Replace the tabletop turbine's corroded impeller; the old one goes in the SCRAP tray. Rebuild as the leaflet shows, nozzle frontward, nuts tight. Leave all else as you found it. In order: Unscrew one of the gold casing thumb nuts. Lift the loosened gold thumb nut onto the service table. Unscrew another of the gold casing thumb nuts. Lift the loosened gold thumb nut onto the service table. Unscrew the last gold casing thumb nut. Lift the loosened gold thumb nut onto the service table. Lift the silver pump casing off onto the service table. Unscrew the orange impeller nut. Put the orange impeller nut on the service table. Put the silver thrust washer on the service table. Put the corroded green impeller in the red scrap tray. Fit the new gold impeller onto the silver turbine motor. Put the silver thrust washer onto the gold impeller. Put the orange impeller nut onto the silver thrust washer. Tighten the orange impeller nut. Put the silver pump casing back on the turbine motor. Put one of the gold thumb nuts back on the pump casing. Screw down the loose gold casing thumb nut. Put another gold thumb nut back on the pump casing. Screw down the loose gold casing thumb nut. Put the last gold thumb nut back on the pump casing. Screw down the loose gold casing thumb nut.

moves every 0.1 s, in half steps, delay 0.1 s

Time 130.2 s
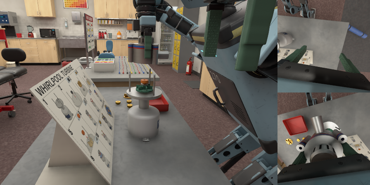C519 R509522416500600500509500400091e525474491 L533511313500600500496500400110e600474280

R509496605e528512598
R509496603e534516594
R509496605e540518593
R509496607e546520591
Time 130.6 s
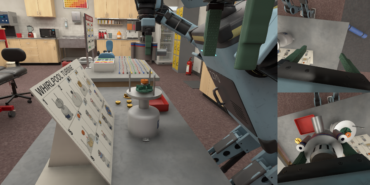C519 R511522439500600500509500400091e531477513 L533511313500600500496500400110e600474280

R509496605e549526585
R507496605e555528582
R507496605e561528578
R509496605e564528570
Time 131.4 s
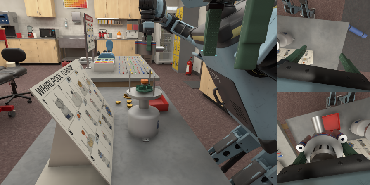C519 R515523486500600500509500400091e556490547 L533511313500600500496500400110e600474280

R509506603e565538540
R508518599500500500500e566536534
R506538589
R505558576
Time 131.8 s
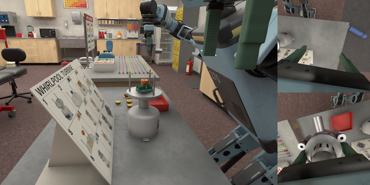C519 R517526508500600499510499400091e571499556 L533511313500600500496500400110e600474280

R504576558502500500500
R503588538
R501594520
R501598508
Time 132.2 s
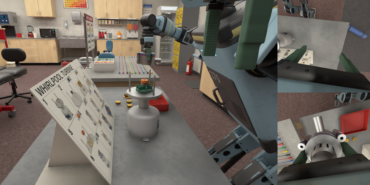C519 R518543522500600500510500400091e582508560 L533511313500600500496500400110e600474280

R500598500
R500598498
R500596498
R502588498
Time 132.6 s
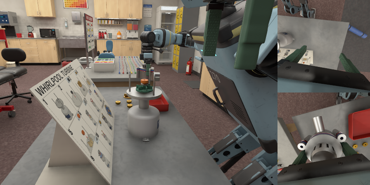C519 R518566523500600500510500400091e585513561 L533511313500600500496500400110e600474280

R502572498
R500550496
R500530496
R500518498
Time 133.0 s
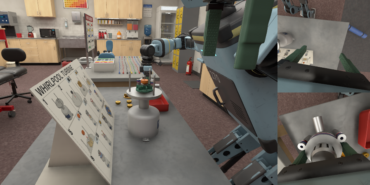C519 R518584523500600500510500400091e584516561 L533511313500600500496500400110e600474280

R502516500e494496502
R500512500
R502506498
R502506498
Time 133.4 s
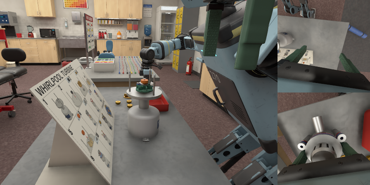C519 R518588523500600500510500400091e582516561 L533511313500600500496500400110e600474280

hold
hold
R500494500500500500500
hold
hold
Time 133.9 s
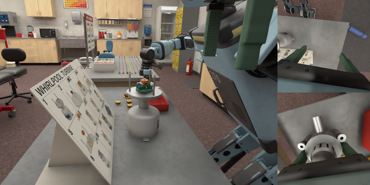C519 R518588523500600500510500400091e582516561 L533511313500600500496500400110e600474280

hold
hold
R500492500
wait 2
R500492498500500500517
R500500498
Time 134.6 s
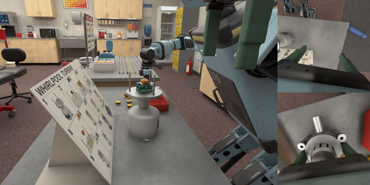C519 R518588523500600500510500400091e583516561 L533511313500600500496500400110e600474280

hold
hold
hold
R502488500
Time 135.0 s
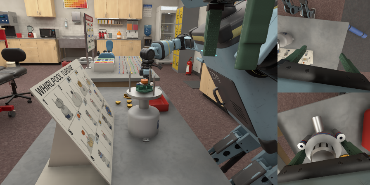C519 R518588523500600500510500400108e582516561 L533511313500600500496500400110e600474280

R502466498
R502442498
R502422500
R500426500
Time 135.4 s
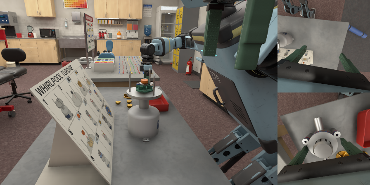C519 R518579523499600500510500400108e584515561 L533511313500600500496500400110e600474280

R500446500
R500470500
R500488500
R500498500
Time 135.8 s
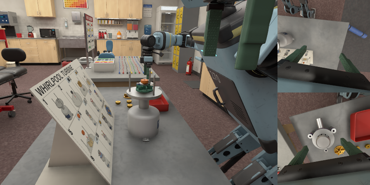C519 R518568523499600500510500400108e585513561 L533511313500600500496500400110e600474280

hold
R500500500500500500460
R500482500500506500460
R500452500500514500460
R500418500498520500460
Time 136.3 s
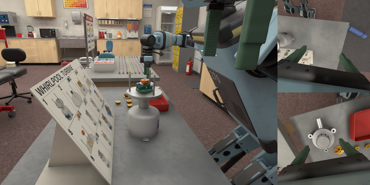C519 R518567523500600500508501400090e585513561 L533511313500600500496500400110e600474280

R500392498500528500460
R499382486500534498500
R498384472500538498500e461456487
R496398446500542498500
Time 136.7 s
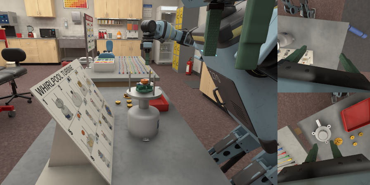C519 R518545522499600500487500401036e582509560 L533511313500600500496500400110e600474280

R493418417500544500500
R493450395500542498500
R492476383500538498500
R490492377500534500500e425452455
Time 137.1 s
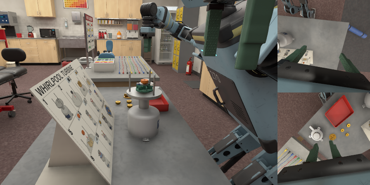C519 R517527505500600500457500410036e568498555 L533511313500600500496500400110e600474280

R490500377498534500500e425450445
R492502377498534500500e424456437
R492504375498532500500e425456427
R490504375498532500500e427456417
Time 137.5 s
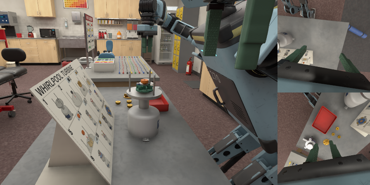C519 R515526478500600501435501424036e551488543 L533511313500600500496500400110e600474280

R488502375498534500500e432458409
R490502375498534500500e438462402
R490502375498532500500e445466396
R490502375498532500500e453470391
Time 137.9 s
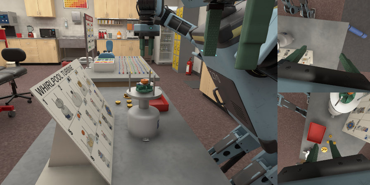C519 R512527451500600501418501443036e536478523 L533511313500600500496500400110e600474280

R488502377500532502500e461474387
R488502375500532502500e470478384
R490502377498532500500e478484384
R491510395498528500500
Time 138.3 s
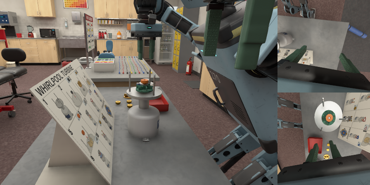C519 R510527424500600501407501464036e527472498 L533511313500600500496500400110e600474280

R491522425498520502500
R493532459498512502500
R497538484
R498530496
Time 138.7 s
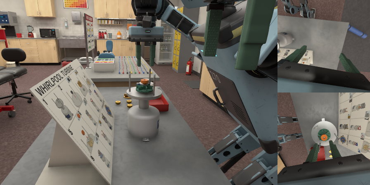C519 R509531407500600501402500479036e524472482 L533511313500600500496500400110e600474280

R498514500
hold
hold
hold
R500520500500508500500
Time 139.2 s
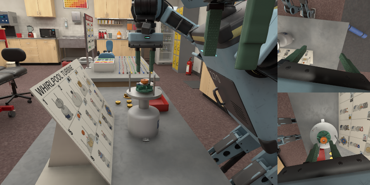C519 R509535407500600500402500480036e523474481 L533511313500600500496500400110e600474280

R498540500500514500500
R498546500
R500538500e494510500
R500522500
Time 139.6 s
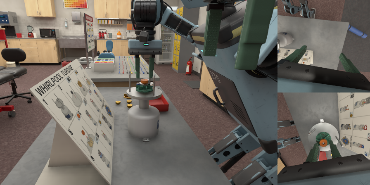C519 R508541407500600500401500486036e522477481 L533511313500600500496500400110e600474280

R500506500
hold
hold
R500500500500458500480
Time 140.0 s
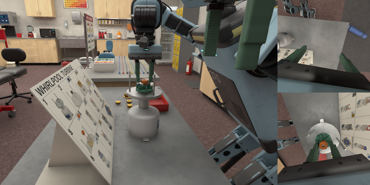C519 R508544407500600500401500486036e521477481 L533511313500600500496500400110e600474280

R500500500500414500500
R498500500498398500500e489524507
R498500500498398500500
R498500500500398502500
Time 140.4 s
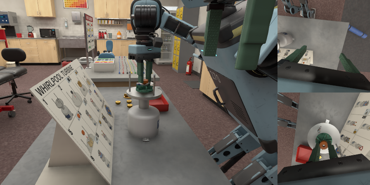C519 R509544407500600500427500431025e520481482 L533511313500600500496500400110e600474280

R498500500500398502500e490526501
R498500500498396502500
R498500500498396500500e494518504
R498500500498398500500
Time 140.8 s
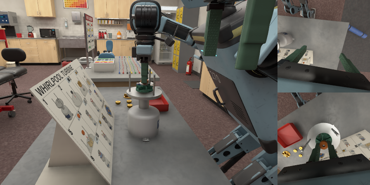C519 R509544407500600500497500400025e517487483 L533511313500600500496500400110e600474280

R498500500498398500500
R498500500498396500500
R498500500498396500500e496516504
R498500500498398500500
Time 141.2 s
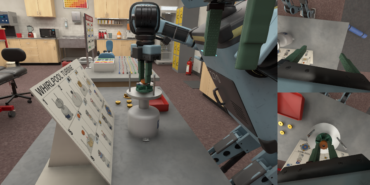C519 R509544407500600501568500427025e516492483 L533511313500600500496500400110e600474280

R498500500498398500500
R498500500498398500500e496516502
R498500500498396500500
R498500500498396500500
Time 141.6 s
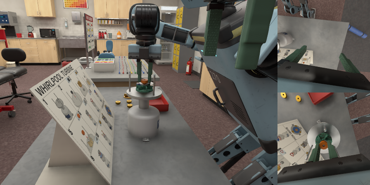C519 R508544407500600501600500496025e515495482 L533510313500600500496500400110e600474280

R498500500498398500500e496518500
R498500500498398500500
R498500500498396500500e498510500
R498500500498396500500
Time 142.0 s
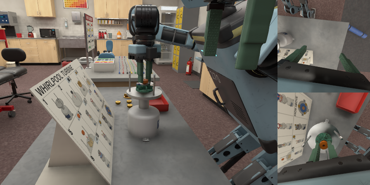C519 R508544407500600500574500567025e514499482 L533511313500600500496500400110e600474280

R500500500498396500500
R500500500498398500500
R500500500498396500500e498510498
R500500500498396500500
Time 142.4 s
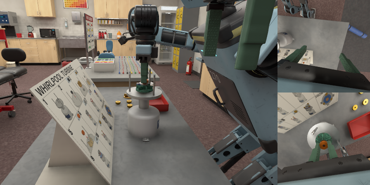C519 R508544407500600501505499600025e513503482 L533511313500600500496500400110e600474280

R500500500498398500500
R500500500498398500500e500506504
R500500500498396500500
R500500500498396500500
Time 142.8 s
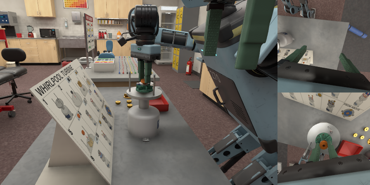C519 R508544407500600501433499574025e513504481 L533510313500600500496500400110e600474280

R500500500498404500500
R500500500498440500500
hold
hold
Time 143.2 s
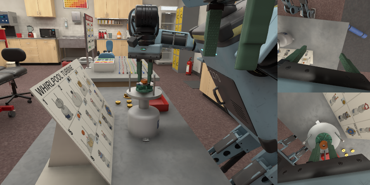C519 R508544407500600501404499528025e513506481 L533511313500600500496500400110e600474280

R498500500498500500500
hold
R498500502498508500510
R498500502498546500500e500494504
R500500500500588498500
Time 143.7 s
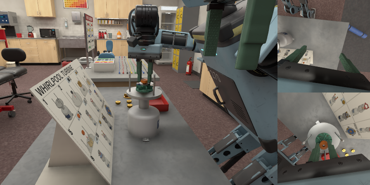C519 R508544407499600500406499534033e513507481 L533511313500600500496500400110e600473280

R502500500500608498500e502486502
R500498500500610500500
R500502500500610500500
R500502500500612498500
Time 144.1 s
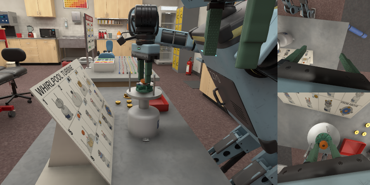C519 R508544407500600500459500591035e513504482 L533511313500600500496500400110e600474280

R500500500502612498500e502486504
R500500500502612500500
R500498498502610500500e504480502
R500500500500610500500
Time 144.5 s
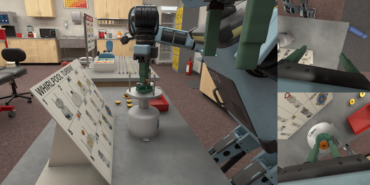C519 R508544407500600500541500591035e514502482 L533511313500600500496500400110e600474280

R500500500500610500500
R500500500500610500500e504482502
R500500500500612498500
R500500500500612498500
